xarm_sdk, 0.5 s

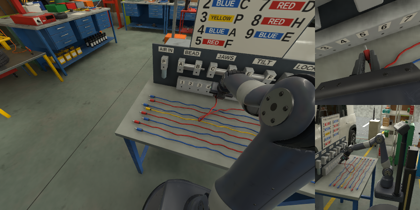R 607 -1 76, 56 -4 -83, -5 -100 1, 16. Base. Camera 17 177 531, 66 20 -73, 29 -96 0
arm.set_servo_cartesian([606.8, -1.4, 76.4, 179.5, -34.3, -2.7])
arm.set_gripper_position(122)
base.move(0.0, 0.0, 0.0)

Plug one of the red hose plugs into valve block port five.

arm.set_servo_cartesian([617.7, -2.5, 54.3, 179.5, -34.4, -2.8])
arm.set_gripper_position(0)
base.move(0.1, -0.1, 0.0)
